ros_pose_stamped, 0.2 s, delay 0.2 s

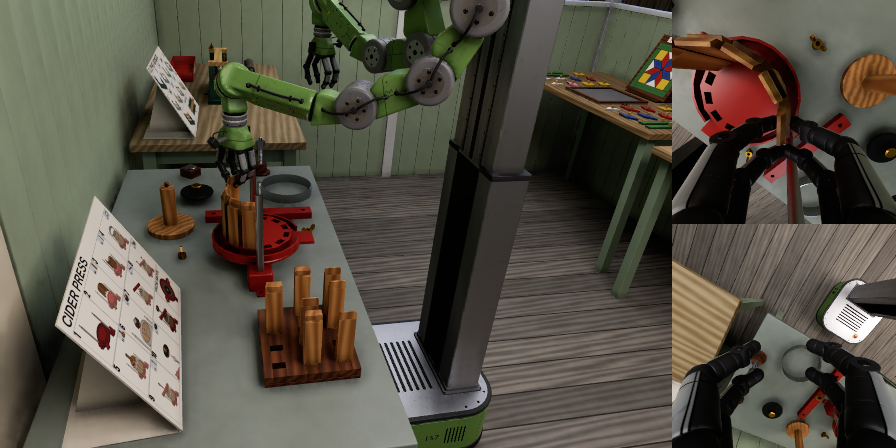R 258 -531 332, 0 0 -100, -53 85 0, 50, tips 18 -33 147, 18 33 147, -18 33 146, -18 -32 146. L 562 -37 201, 0 0 -100, 71 -71 0, 8, tips 18 12 146, 18 -12 146, -18 -4 146, -18 6 146. Base. Camera 591 1223 765, -20 -85 -48, -98 20 6
right_pose: {position: {x: 0.2580, y: -0.5315, z: 0.3319}, orientation: {x: 0.276, y: -0.961, z: -0.001, w: 0.001}}
right_gripper: {position: 0.0500}
right_thumb: {thumb_x: 0.0184, thumb_y: -0.0331, thumb_z: 0.1466}
right_index: {index_x: 0.0184, index_y: 0.0329, index_z: 0.1468}
right_middle: {middle_x: -0.0184, middle_y: 0.0330, middle_z: 0.1464}
right_ring: {ring_x: -0.0184, ring_y: -0.0325, ring_z: 0.1463}
left_pose: {position: {x: 0.5624, y: -0.0372, z: 0.2007}, orientation: {x: -0.924, y: -0.383, z: 0.000, w: 0.001}}
left_gripper: {position: 0.0081}
left_thumb: {thumb_x: 0.0184, thumb_y: 0.0117, thumb_z: 0.1458}
left_index: {index_x: 0.0184, index_y: -0.0124, index_z: 0.1458}
left_middle: {middle_x: -0.0184, middle_y: -0.0043, middle_z: 0.1458}
left_ring: {ring_x: -0.0184, ring_y: 0.0058, ring_z: 0.1456}
base: {forward: 0.0000, left: 0.0000, turn_left: 0.000}

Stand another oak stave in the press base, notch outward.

right_pose: {position: {x: 0.2582, y: -0.5314, z: 0.3318}, orientation: {x: 0.276, y: -0.961, z: 0.000, w: 0.002}}
right_gripper: {position: 0.0501}
right_index: {index_x: 0.0184, index_y: 0.0333, index_z: 0.1467}
right_middle: {middle_x: -0.0184, middle_y: 0.0334, middle_z: 0.1464}
right_ring: {ring_x: -0.0184, ring_y: -0.0324, ring_z: 0.1462}
left_pose: {position: {x: 0.5627, y: -0.0378, z: 0.1914}, orientation: {x: -0.924, y: -0.383, z: -0.001, w: 0.001}}
left_gripper: {position: 0.0000}
left_thumb: {thumb_x: 0.0184, thumb_y: -0.0041, thumb_z: 0.1381}
left_index: {index_x: 0.0184, index_y: 0.0104, index_z: 0.1350}
left_middle: {middle_x: -0.0184, middle_y: 0.0180, middle_z: 0.1324}
left_ring: {ring_x: -0.0184, ring_y: -0.0157, ring_z: 0.1331}
base: {forward: -0.0001, left: -0.0001, turn_left: 0.000}
